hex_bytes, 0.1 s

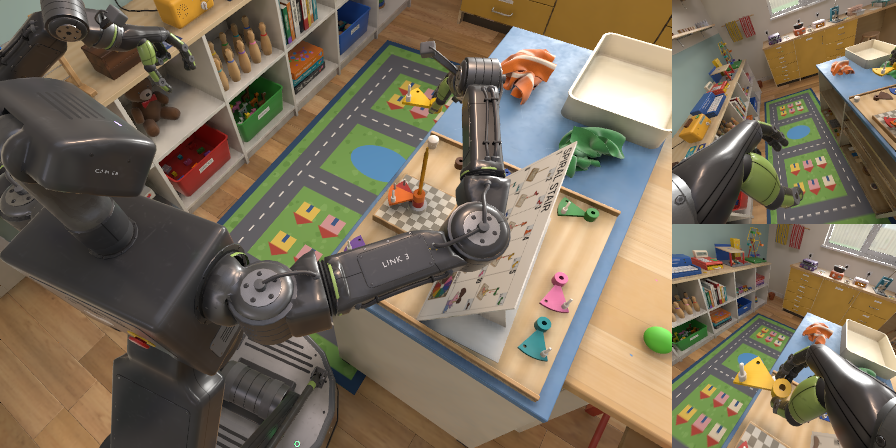R 187 667 746, -35 92 19, 47 0 88, 22, tips 15 28 124, 24 64 125, 7 66 125, -10 43 56, -22 42 51. L -374 566 757, 31 94 -13, -41 1 -91, 63, tips 15 -8 125, 24 -86 126, 6 -86 125, -10 -40 66, -21 -39 59. Base. Camera 1713, -5 84 54, 100 6 0

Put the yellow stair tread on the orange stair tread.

80C7937BF8868026B7EBD800800800800800800800800800800800800800800800800800800800800800580800800800800800800800800800800800800800800800800800800
